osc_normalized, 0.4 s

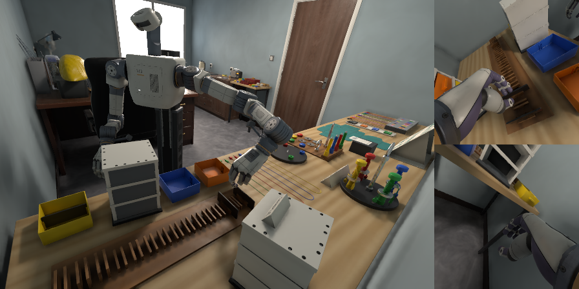R 462 -48 726, 28 14 -95, 84 44 32, 30, tips 15 24 125, 20 69 125, 4 69 125, -12 70 122, -28 72 109. L 549 567 900, -10 -11 -99, -75 66 0, 13, tips 15 -33 124, 24 -61 126, 6 -61 125, -10 -40 66, -21 -39 60. Base. Camera 1115 583 1314, -88 -16 -44, -22 97 8

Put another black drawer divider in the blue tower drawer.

[0.000, 0.000, 0.000, 0.000, 0.000, 0.000, 0.38, 0.000, 0.000, 0.000, 0.000, 0.000, 0.000, 0.000, 0.000, 0.000, 0.000, 0.000, 0.000, 0.000, 0.000, 0.000, 0.131, -0.109, -0.254, -0.006, 0.004, -0.006, 0.73, 0.000, 0.000, 0.000, 0.000, 0.000, 0.000, 0.000, 0.000, 0.000, 0.000, 0.000, 0.000, 0.000, 0.000, 0.000, 0.000, 0.000, 0.000]
